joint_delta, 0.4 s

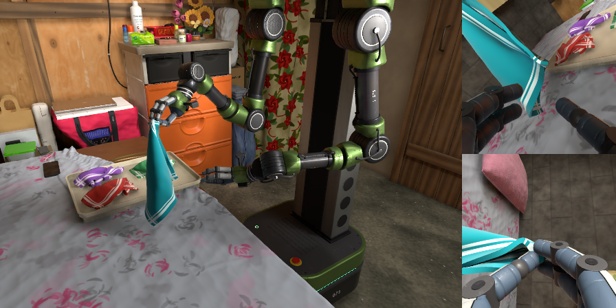R joints -3 4 132 18 -99 -19, 591 -101 880, 85 50 -17, 15 8 98, 0, tips 0 -6 146, 12 3 147, -12 4 147. L joints -17 -21 112 47 -60 -8, 458 -16 662, 80 -58 -15, -49 -49 -72, 34, tips 0 26 146, 12 -25 147, -12 -25 147. Torso joints 398. Base. Camera 900 842 1192, -48 -77 -41, -85 53 0

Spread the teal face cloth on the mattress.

R500500500500501500500t500529482i500476487m500475486 L437496476592615607501t500500500i500499500m500499500 B500500500
